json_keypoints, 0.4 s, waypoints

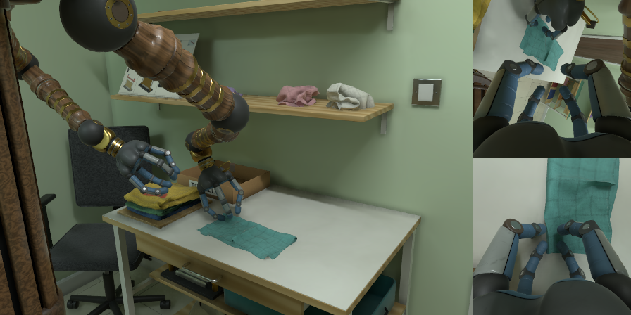R 669 -25 25, -1 -49 -87, -70 62 -34, 37, tips 0 -30 178, 28 0 178, 1 27 177, -27 0 178. L 473 56 197, 47 -67 -57, 81 7 58, 54, tips 0 37 179, 37 0 179, 0 -37 179, -37 0 179. Base. Camera -358 -874 617, 76 59 -28, 61 -79 -4
{"right": {"points": [669.9, 34.1, 129.8, 689.5, -42.4, 35.1, 649.1, -6.8, 15.3], "thumb": [0.0, -29.9, 178.1], "index": [27.7, 0.0, 177.5], "middle": [0.6, 27.1, 177.1], "ring": [-27.0, -0.1, 177.6]}, "left": {"points": [417.4, 136.6, 266.0, 503.7, 58.6, 218.5, 443.2, 53.2, 175.8], "thumb": [0.0, 36.9, 179.2], "index": [37.0, -0.1, 178.9], "middle": [-0.2, -37.0, 178.9], "ring": [-37.0, 0.0, 179.1]}, "base": [0.0, 0.0, 0.000]}

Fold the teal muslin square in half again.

{"right": {"points": [669.3, 35.9, 127.3, 687.6, -38.7, 31.4, 650.3, -5.9, 13.3], "thumb": [0.0, -27.1, 178.8], "index": [25.6, 0.0, 178.5], "middle": [-0.3, 25.7, 179.0], "ring": [-24.4, 0.1, 179.0]}, "left": {"points": [417.5, 137.1, 265.3, 503.9, 58.9, 218.5, 443.2, 53.2, 175.5], "thumb": [0.0, 36.5, 179.3], "index": [35.5, -0.1, 178.9], "middle": [-0.2, -37.6, 178.8], "ring": [-35.5, 0.0, 179.0]}, "base": [0.0, 0.3, 0.000]}
